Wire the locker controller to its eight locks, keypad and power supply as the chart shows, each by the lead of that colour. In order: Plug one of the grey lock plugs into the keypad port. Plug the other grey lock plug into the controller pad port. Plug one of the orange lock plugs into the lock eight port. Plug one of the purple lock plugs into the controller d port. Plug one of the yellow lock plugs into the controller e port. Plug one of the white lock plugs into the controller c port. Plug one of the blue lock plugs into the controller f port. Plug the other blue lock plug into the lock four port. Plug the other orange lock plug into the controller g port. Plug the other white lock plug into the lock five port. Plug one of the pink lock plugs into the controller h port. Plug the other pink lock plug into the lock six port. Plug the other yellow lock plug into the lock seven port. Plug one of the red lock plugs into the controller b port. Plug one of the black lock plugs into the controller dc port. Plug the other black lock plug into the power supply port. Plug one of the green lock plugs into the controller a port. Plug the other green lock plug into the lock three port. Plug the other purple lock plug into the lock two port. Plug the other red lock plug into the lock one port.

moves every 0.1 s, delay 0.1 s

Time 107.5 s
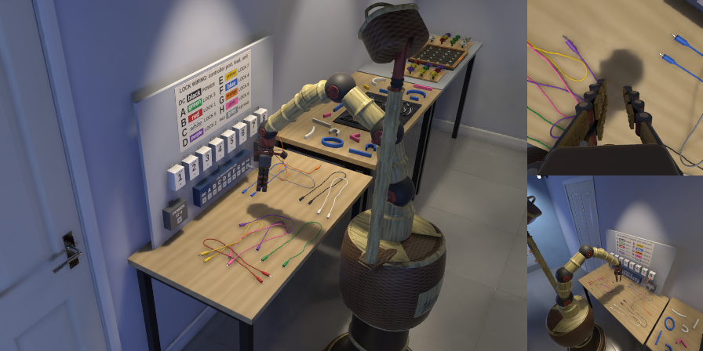C532 R501825739491600500490499600025e574688693

R467497454499475501500
R471497459499478501500
R476497467499483501500
R487497482499490501500
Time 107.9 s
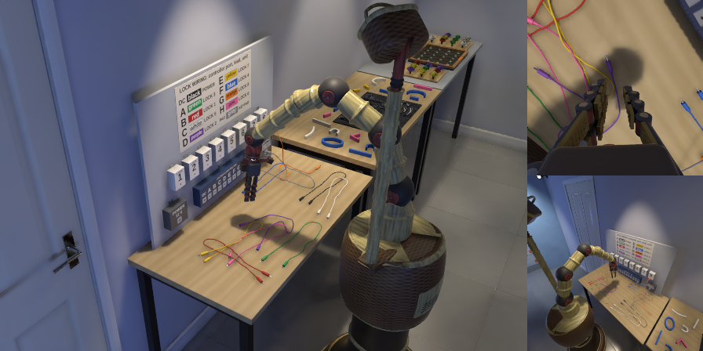C532 R488825721491600497460499591025e568689686

R497498494
hold
R502498501
hold
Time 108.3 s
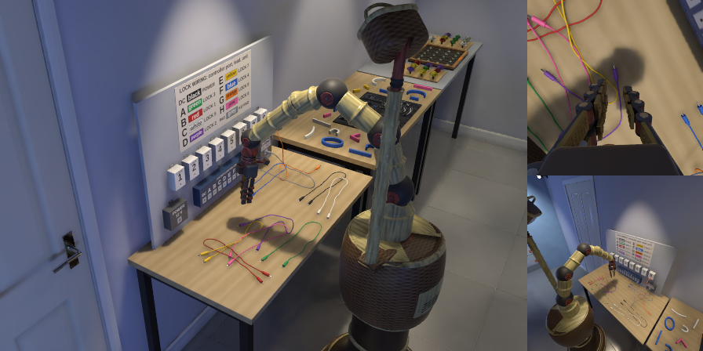C532 R487825720490599496457499590025e567689686

hold
R501499501
R502499502
hold
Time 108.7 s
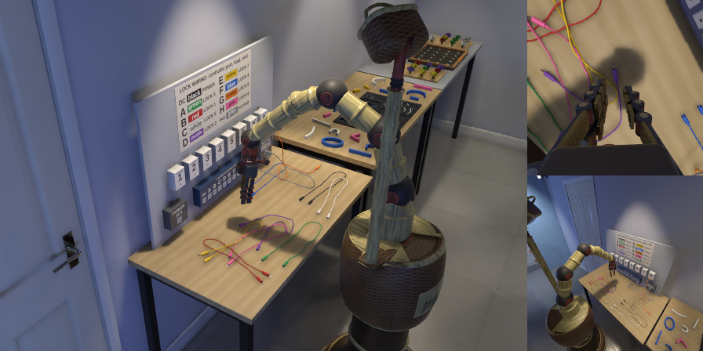C532 R487825720490599496457500590025e567690686

hold
hold
R497513498500497500495
R493530495499494500500
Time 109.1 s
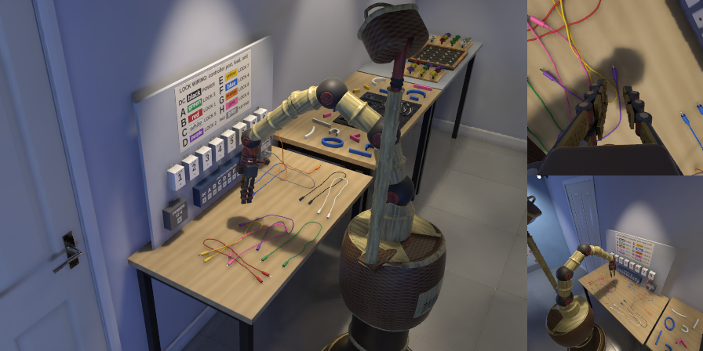C532 R486827720490599496455499589025e566691687

R491543493499492500500
R490545493500492501500
R493544494500493501500
R496541496500496501500
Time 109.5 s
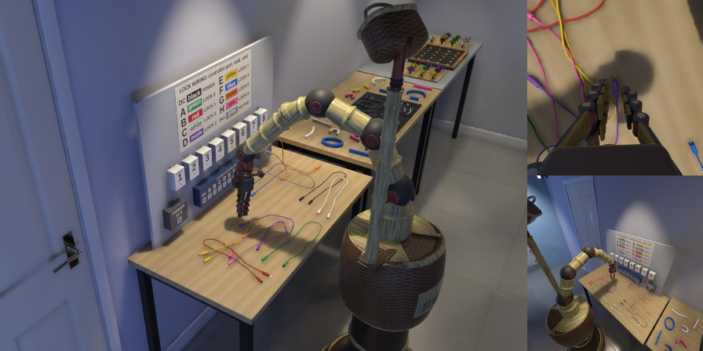C532 R482848717492599493445501584020e556702690

R499531498500498501500
R501522500
R502510500
hold
